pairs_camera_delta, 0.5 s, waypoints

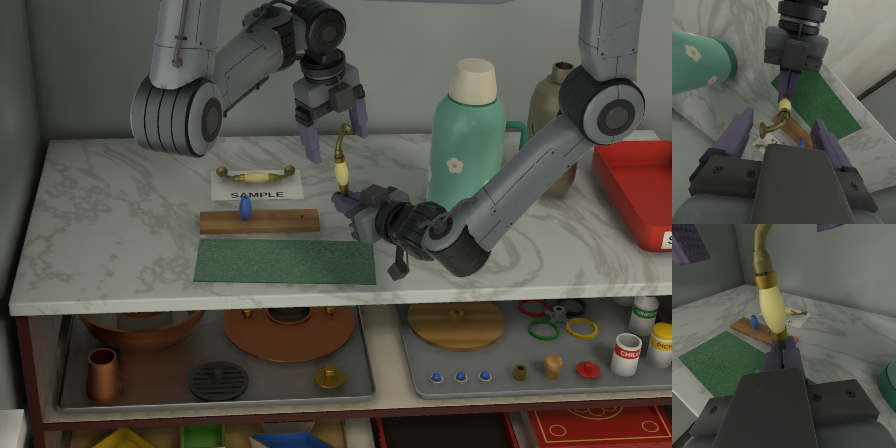R 14 -38 1852, -58 -25 78, 77 -47 43, 7. L 1 -131 1778, 14 78 61, -78 46 -41, 83. Base. Camera 1043, 3 -85 -52

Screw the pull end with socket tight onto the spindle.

R: position x=+1 y=+0 z=+0 rotation rx=+0.1 ry=+0.3 rz=-0.1 grip=-7 | L: position x=-1 y=+0 z=+1 rotation rx=-8.8 ry=-48.9 rz=-38.1 grip=+1 | base forward=+0 left=+0 turn_left=-0.1
